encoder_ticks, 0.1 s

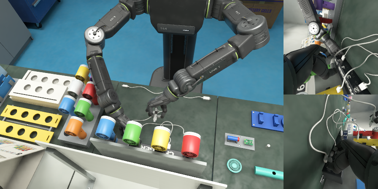R joints 90 30 -112 65 134 -23 -97, 703 -122 818, 64 -1 -77, 1 100 0, 0, tips 15 31 90, 15 47 92, 6 37 62, -8 33 55, -17 33 50. L joints 112 22 -121 86 103 -18 -42, 641 -6 936, 64 -1 -76, 0 100 -1, 3, tips 17 -27 90, 18 -48 92, 5 -38 52, -9 -36 47, -19 -35 43. Torso joints 608. Base. Camera 1002 109 1701, -51 -21 -83, -24 97 -10
3076,2394,771,2789,3574,1791,948,0,15,31,90,15,47,92,6,37,62,-8,33,55,-17,33,50,3325,2300,671,3023,3219,1838,1570,3,17,-27,90,18,-48,92,5,-38,52,-9,-36,47,-19,-35,43,608,0,0,2048

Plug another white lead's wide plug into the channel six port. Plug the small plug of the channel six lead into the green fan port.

3065,2384,786,2761,3577,1776,934,0,15,31,90,15,47,92,6,37,61,-8,33,55,-17,32,50,3325,2300,671,3023,3219,1838,1571,0,18,-39,84,18,-36,84,5,-38,53,-9,-37,46,-19,-35,43,608,0,0,2048
